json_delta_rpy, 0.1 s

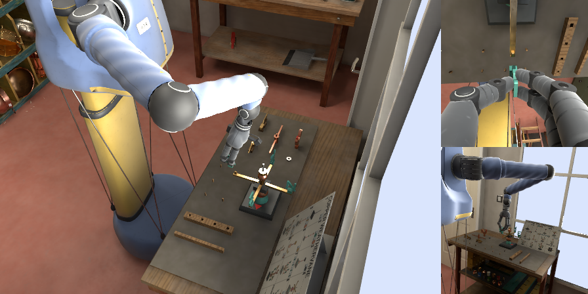R 545 -236 224, -24 -4 -97, -15 -99 8, 0, tips 0 -11 176, 15 9 178, -15 11 177. Base. Camera 887 -1279 1413, -24 65 -72, 95 32 -3

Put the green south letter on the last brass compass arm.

{"arm": {"position": {"x": 0.4, "y": 0.1, "z": -1.0}, "rotation": {"roll": -0.2, "pitch": -0.1, "yaw": 0.1}}}
